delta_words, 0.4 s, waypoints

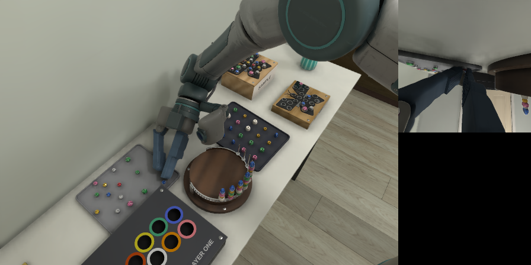R -81 542 317, -33 51 -80, 88 -15 -46, 6. Base. Camera 565, 0 78 63, 100 0 0

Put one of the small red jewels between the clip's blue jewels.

R right 1 up 14 away 1 tipaway 0 open 1 B500500500
